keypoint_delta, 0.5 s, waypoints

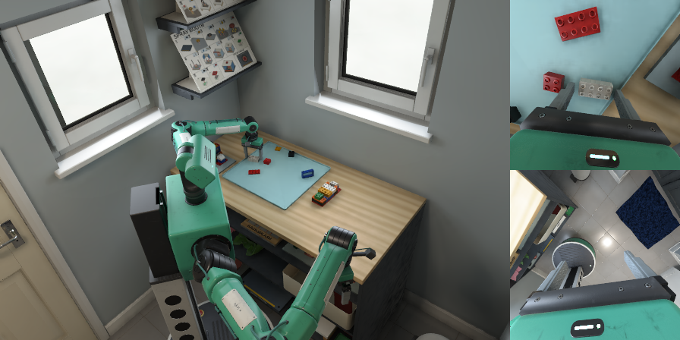R 171 1103 779, 0 100 0, 20 0 -98, 110. L -121 1341 1821, 0 100 0, -92 0 39, 77. Base. Camera 1374, -5 62 78, 100 8 0

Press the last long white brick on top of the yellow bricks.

R500500500499500500499500500 L500506501525500489474500511 B500500500
